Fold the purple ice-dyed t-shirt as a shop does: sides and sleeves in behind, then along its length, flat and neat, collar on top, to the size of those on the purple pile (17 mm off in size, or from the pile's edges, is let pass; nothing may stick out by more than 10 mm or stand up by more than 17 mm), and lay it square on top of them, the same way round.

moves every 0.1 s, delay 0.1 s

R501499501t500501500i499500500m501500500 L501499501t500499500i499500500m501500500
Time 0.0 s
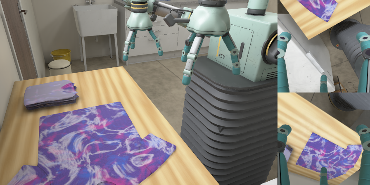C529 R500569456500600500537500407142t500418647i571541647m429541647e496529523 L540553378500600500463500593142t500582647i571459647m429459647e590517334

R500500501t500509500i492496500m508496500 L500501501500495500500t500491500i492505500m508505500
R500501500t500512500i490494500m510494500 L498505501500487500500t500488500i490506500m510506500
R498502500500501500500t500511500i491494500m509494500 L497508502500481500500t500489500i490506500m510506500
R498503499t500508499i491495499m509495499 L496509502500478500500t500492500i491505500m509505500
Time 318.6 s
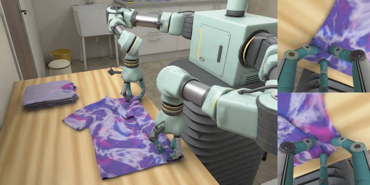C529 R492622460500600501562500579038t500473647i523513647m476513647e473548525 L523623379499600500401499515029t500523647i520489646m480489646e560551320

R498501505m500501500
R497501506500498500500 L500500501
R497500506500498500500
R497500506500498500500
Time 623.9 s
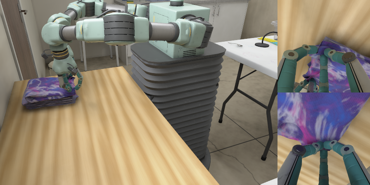C529 R413610489504599485472515595002t500492646i507503646m490506647e430541565 L426609457504599512469513406013t500510647i522487646m492495646e486538419

Li510494501
Li510494500
hold
hold
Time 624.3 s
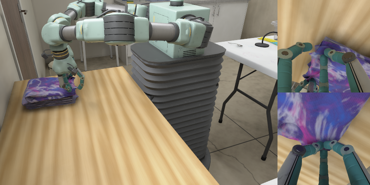C529 R413610489504599485472515595002t500492646i507503646m490506647e430541565 L426609457505599512469513406022t500510647i533481647m492495646e486538419

Rt500498501i501502501m494504500
hold
Rm494503500
Rm494503499
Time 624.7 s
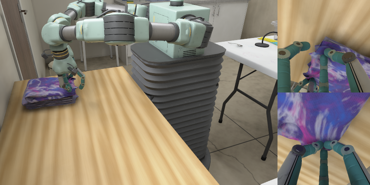C529 R413610489504599485472515595007t500491647i508504647m486508647e430541565 L426609457504599512469513406024t500510647i536479647m492495646e486538419

Rm494503499
Rm493504500
Rm491505501
Rm491505501
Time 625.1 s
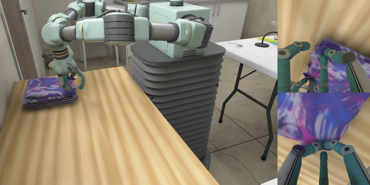C529 R413610489504599485472515595013t500490647i508505647m479512646e430541565 L426609457504599512469513406024t500510647i536479647m492495646e486538419

Rm491505500
Rm491505500
Rm491505500
hold
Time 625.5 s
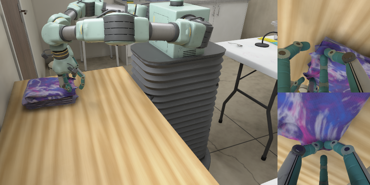C529 R413610489504599485472515595021t500490647i508505647m469518647e430541565 L426609457504599512469513406024t500510647i536479647m492495646e486538419

hold
hold
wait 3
R502496500 L502496501
R502493500 L502493501
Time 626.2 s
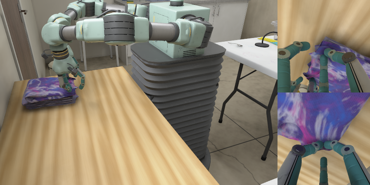C529 R413610489504599485472515595024t500490647i508505647m464521647e430541565 L426609457504599512469513406024t500510647i536479647m492495646e486538419

R502490500 L502490501
R502489500 L502489501
R501488501 L501488500
R501488500 L501488500
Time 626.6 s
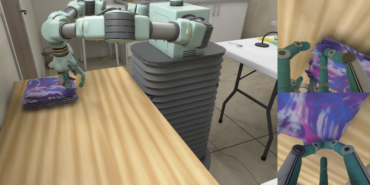C529 R413608489504599485472515595024t500490647i508505647m464521647e430539565 L426606457504599512469513406024t500510647i536479647m492495646e486536419

R500491500 L500491500
hold
hold
R500494501498504501500t500497500i503502500m502499500 L500494499500497502500t500503500i499501500m497498500
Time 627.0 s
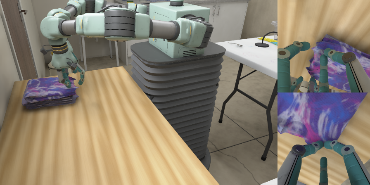C529 R413605489504599485472515595024t500490647i508505647m464521647e430538565 L426604457504599512469513406024t500510647i536479647m492495646e486535419

R498489501497508501500m509495500 L499490498501494504500i491505500
R496485501495512502500t500497500m510494500 L498486496501491506500t500503500i490506500
R494485500495513502500m511494500 L497486496501490507500i490506500
R492486500495514502500m511494500 L494486495501490508500i489506500
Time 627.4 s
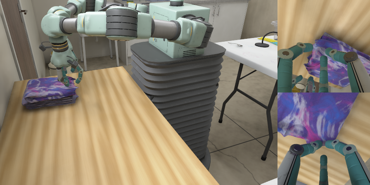C529 R411602489501598481481519596023t500487647i511506647m472516647e430537567 L425601456499599513475512404023t500513647i528483647m489494646e488534418

R490486499495514501500m511494500 L492487495501490508500i489506500
R488486499494514501500m511494500 L491488494502490507500i489506500
R487486499494514502500t500502499i498499499m502499499 L490489493502489507500t500499500i494504500m501500500
R486488499494515502500t500506497i492495496m506497496 L489489492502489508500t500495497i496503497m506503497
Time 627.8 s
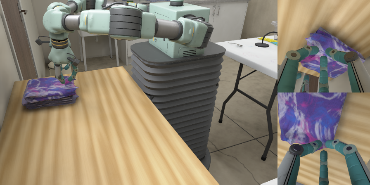C529 R407597488496597475497525597014t500487647i511507647m484510647e430536570 L421597454488598514487512402014t500513647i517490647m489494646e491532414

R486489498494515502500t500499500i501500500m504497500 L488490492501488508500t500500499i497502500m500500501
R484491498494516502500t500498501i502501501 L487492491501488509500t500501500i496502500
R484492498494517502500 L486493492501488509500m497498501
R483494498494517502500 L486495491501488509500i498501500m498499500
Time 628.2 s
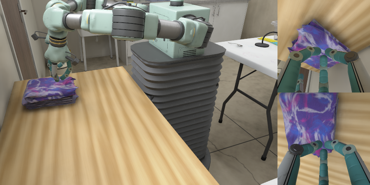C529 R401594487488595470514532594010t500487646i510506646m487507647e430536573 L416594451477596513500513401010t500512646i513493647m490494647e493532412

R484495497493516503500 L486495491502487508500
R484496497494516503500 L486497491502487508500
R484497497494516502500 L486497492502488508500
R484497497494515502500 L486498492501489508500
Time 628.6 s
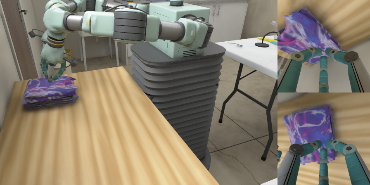C529 R395593486479592466532539586010t500487647i511506647m488507647e430537574 L411592448465593510514516402010t500513646i512493646m489493646e494534410

R485498497494514502500 L487498492501489508500
R486498497495513502500 L487498493501490508500
R487498498495513502500 L489498494501491507500
R488498498495512502500 L489498494501492506500
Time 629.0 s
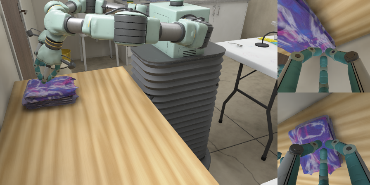C529 R389592485471589464545546577010t500487647i511506647m488507647e430539573 L405592445456589506524519405010t500513646i512493646m488493646e494535409

R489499498496510502500 L491499494501492505500
R493499499497507501500 L494499496500495504500
hold
hold
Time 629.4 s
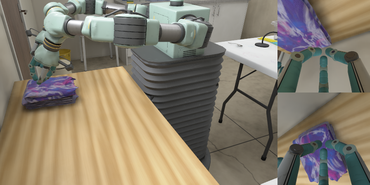C529 R385592484466587464553550569010t500487647i511506647m488507647e430540572 L402592443450587503531521407010t500513646i512493646m488493646e494537409

hold
Lt500511500i497502500m503502500
hold
Lt500515502
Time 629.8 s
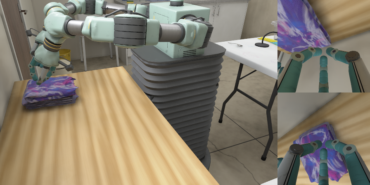C529 R385592484466586463553550568010t500487647i511506647m488507647e430540572 L402592443450587503531521407012t500518646i511494647m489494647e494537409

Lt500517502
Lt500518502
Lt500517500
Lt500516499
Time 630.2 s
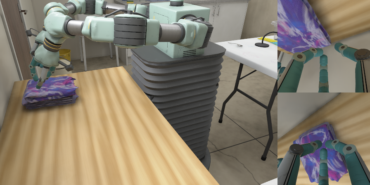C529 R385592484466586463553550569010t500487647i511506647m488507647e430540572 L402592443450587503531521407023t500538649i509495646m491495646e494537409

Lt500516498
Lt500513498
hold
Lt500503500
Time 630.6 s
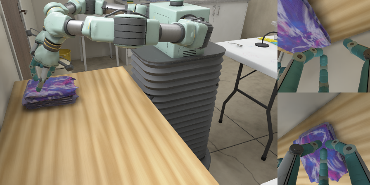C529 R385592484466586463553550569010t500487647i511506647m488507647e430540572 L402592443450587503531521407035t500556647i509495646m491495646e494537409

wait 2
Rt500503500i506504499m503498500
Ri508505501
Ri509505502
Ri511506503
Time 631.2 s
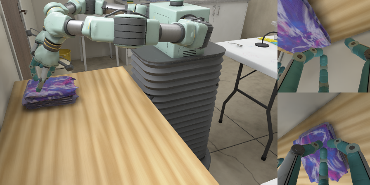C529 R385592484466586463553550569011t500489647i516509647m490505647e430540572 L402592443450587503531521407036t500558647i509495646m491495646e494537409

Ri511506502m501500500
Ri510506501
Ri510506500
Ri510506500
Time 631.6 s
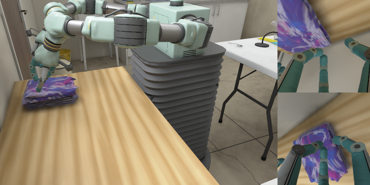C529 R385592484466586463553550569019t500490647i528516649m491505647e430540572 L402592443450587503531521407036t500558647i509495646m491495646e494537409

Ri510506500
Ri510506500
Ri510506499
Ri510506499
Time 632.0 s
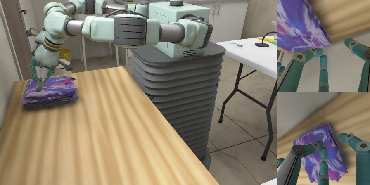C529 R385592484466586463553550569028t500490647i539523649m491505647e430540572 L402592443450587503531521407036t500558647i509495646m491495646e494537409

Ri510506498
Ri508505498
R500500500498499500500 L499500501502500501500
R499502500496499499500 L498501500504500502500
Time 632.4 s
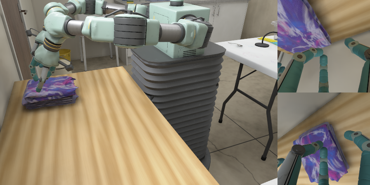C529 R385592484466586463553550569036t500490647i550529647m491505647e430540572 L402592443450587503531521407036t500558647i509495646m491495646e494537409

R497504500494499499500i501500500 L496503500505501504500
R496505499493499499500 L496503499506501504500
R496506499492498499500 L495503500506502505500
R496506498492498499500 L495504500507502505500
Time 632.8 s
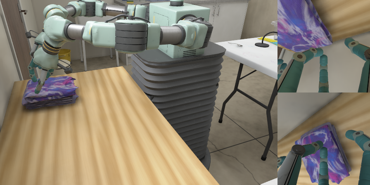C529 R384594484467584457552554566037t500490647i552530647m491505647e429543574 L400593443447584509529528408036t500558647i509495646m491495646e495540407

R496506498491498499500 L495505501507502505500
R496506498491498499500 L495505500508502505500
R497507498491498499500 L495505500508502506500
R497507498490498499500 L495505500509502506500
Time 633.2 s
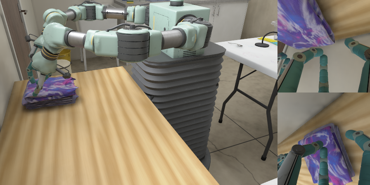C529 R382596482470580448552560561037t500490647i552530647m491505647e429549578 L397595443442580517525537411036t500558647i509495646m491495646e496545405

R497507497490498499500 L495506501509502506500
R497507497490498498500 L495506500508502506500
R498506496490498499500 L495506502508502506500
R499505495490498499500 L496506502508501506500
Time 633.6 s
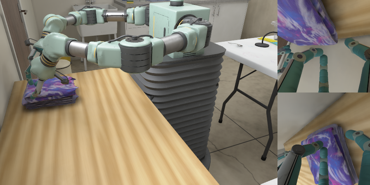C529 R381599481473573438552566555037t500490647i552530647m491505647e429556581 L395598443437573527520548415036t500558647i509495646m491495646e498553403

R500506495491498499500 L496505502508501505500
R500505495492498499500 L497505502507501505500
R501505495493498499500 L496505502505502504500
R501505494 L496506503504501503500
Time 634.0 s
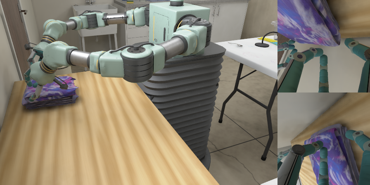C529 R380601479475567430551571549037t500490647i552530647m491505647e429562582 L393600444433566534515557419036t500558647i509495646m491495646e499559402

R501505494 L496505504
R501504493499500500500 L497505504
L498502503
hold
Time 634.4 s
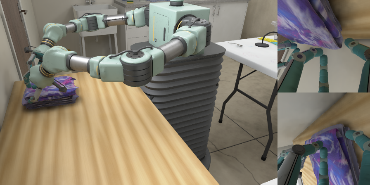C529 R380603476476565427551572547037t500490647i552530647m491505647e430565581 L391602445433564536514559421036t500558647i509495646m491495646e499563402

L501499501
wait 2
R502499498 L501499503
R503499495 L500499505
R504499493 L499499507
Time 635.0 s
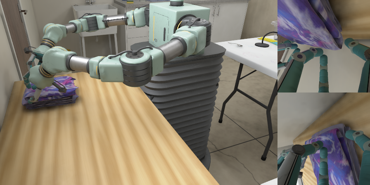C529 R380604476476564427551572547037t500490647i552530647m491505647e429566580 L391602445432564536514559421036t500558647i509495646m491495646e499563403

R504498493 L499499508
R504498493 L499499508
R504498493 L499499508
R504498493 L499499507
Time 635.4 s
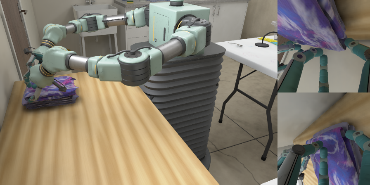C529 R381604473476565427551572547037t500490647i552530647m491505647e429566578 L390603448433564536514559421036t500558647i509495646m491495646e497563404

R504498493 L499500507
R504498493 L499500507
R503498493 L499500508
R503498493 L499499507
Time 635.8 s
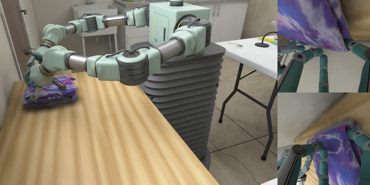C529 R382604470476565427551572547037t500490647i552530647m491505647e429566576 L389603450433564536514559421036t500558647i509495646m491495646e496563405

R504498493 L499499508
R504499493 L499499507
R504498493 L499499507
L500499505
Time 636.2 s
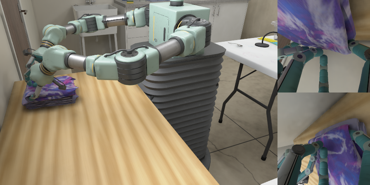C529 R383603468476565427551572547037t500490647i552530647m491505647e429566574 L388603453433564536514559421036t500558647i509495646m491495646e495563406

hold
R502499500
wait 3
R500498500 L500499500
R499498499 L499499500
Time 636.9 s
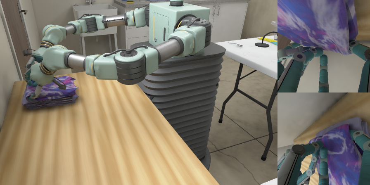C529 R383603467476565427551572547037t500490647i552530647m491505647e429566573 L388603453432564536514559421036t500558647i509495646m491495646e494563407

R498498499 L498499499
R498499499 L497498499
R497499499 L497498499
R497499499 L498498499
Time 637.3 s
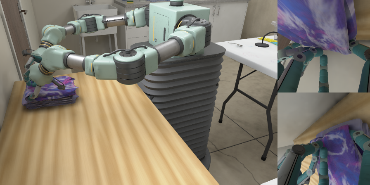C529 R382603466476565427551572547037t500490647i552530647m491505647e429566572 L387604453433564536514559421036t500558647i509495646m491495646e494563408

R497498499 L498498499
R498498499 L498498499
R498498499 L498499499
R498498499 L498499500
